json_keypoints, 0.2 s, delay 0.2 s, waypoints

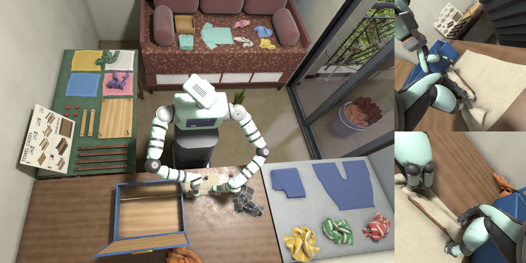R 456 -42 45, -35 -1 -94, 94 0 -35, 50, tips 12 8 105, 17 71 106, 4 71 106. L 459 96 40, 0 0 -100, 4 100 0, 0, tips 12 -37 102, 18 -44 105, 3 -45 103. Base. Camera 760 -206 1580, -44 13 -89, 10 99 9
{"right": {"points": [497.3, -41.0, 157.6, 422.8, -41.7, 57.2, 488.9, -41.5, 32.8], "thumb": [12.2, 7.8, 104.6], "index": [17.5, 70.7, 105.5], "middle": [3.5, 71.0, 105.5]}, "left": {"points": [459.4, 95.7, 160.2, 459.8, 105.9, 40.2, 459.0, 85.9, 40.2], "thumb": [12.1, -36.5, 102.4], "index": [17.6, -44.2, 104.7], "middle": [3.5, -44.7, 103.3]}, "base": [0.0, 0.0, 0.000]}

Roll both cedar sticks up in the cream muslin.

{"right": {"points": [485.9, -41.6, 157.0, 411.3, -42.3, 56.6, 477.5, -42.2, 32.3], "thumb": [12.3, 7.6, 104.6], "index": [17.5, 70.2, 105.5], "middle": [3.6, 71.1, 105.5]}, "left": {"points": [459.3, 94.9, 160.3, 459.8, 105.3, 40.4, 459.0, 85.3, 40.3], "thumb": [14.1, -45.9, 98.3], "index": [16.9, -36.1, 101.3], "middle": [3.6, -43.1, 102.4]}, "base": [-0.4, -0.6, 0.000]}
